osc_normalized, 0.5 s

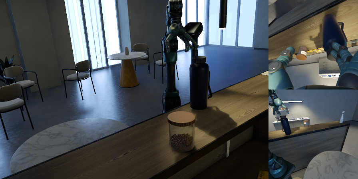R 343 47 1458, 33 4 -94, -33 94 -7, 90, tips 0 -56 145, 35 103 129, 12 53 147, -12 53 147, -35 103 129. Camera 1666 29 1671, -93 -18 -32, -16 98 -8

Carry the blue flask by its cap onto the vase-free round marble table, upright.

[0.060, 0.518, 0.131, 0.220, -0.305, 0.103, -0.46, 0.000, 0.000, 0.000, 0.000, 0.000, 0.000, 0.000, 0.000, 0.000, 0.000, 0.000, 0.000, 0.000, 0.000, 0.000]
